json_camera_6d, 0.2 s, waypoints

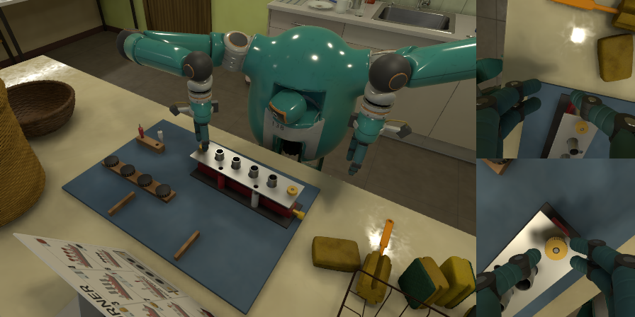R -102 -50 878, -2 74 67, -22 -66 72, 32, tips 0 -25 145, 12 24 146, -12 24 146. L 281 11 723, -3 74 67, -38 61 -69, 32, tips 0 25 145, 12 -24 147, -12 -24 147. Base. Camera 683, 2 -74 -67
{"right": {"position": [-0.102, -0.050, 0.878], "rotation": [-0.974, 0.135, -0.181, -0.224, -0.659, 0.718], "gripper": 0.032, "thumb": [0.000, -0.025, 0.145], "index": [0.012, 0.024, 0.146], "middle": [-0.012, 0.024, 0.146]}, "left": {"position": [0.281, 0.011, 0.723], "rotation": [0.924, 0.273, -0.266, -0.380, 0.615, -0.691], "gripper": 0.032, "thumb": [0.000, 0.025, 0.145], "index": [0.012, -0.024, 0.147], "middle": [-0.012, -0.024, 0.147]}, "base": [0.000, 0.000, 0.000]}

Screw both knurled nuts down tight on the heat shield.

{"right": {"position": [-0.101, -0.050, 0.878], "rotation": [-0.772, 0.415, -0.481, -0.636, -0.531, 0.561], "gripper": 0.032, "thumb": [0.000, -0.025, 0.145], "index": [0.012, 0.024, 0.146], "middle": [-0.012, 0.023, 0.146]}, "left": {"position": [0.250, 0.013, 0.721], "rotation": [0.998, 0.058, -0.026, -0.059, 0.670, -0.740], "gripper": 0.032, "thumb": [0.000, 0.025, 0.145], "index": [0.012, -0.024, 0.147], "middle": [-0.012, -0.024, 0.147]}, "base": [0.000, 0.000, 0.000]}
